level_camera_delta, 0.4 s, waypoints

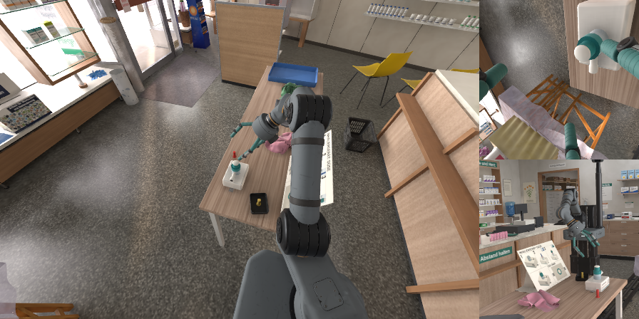R 5 616 575, -61 80 2, 74 56 38, 128. Base. Camera 865, 0 77 64, 100 0 0

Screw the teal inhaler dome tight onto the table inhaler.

R501501500 B500500500
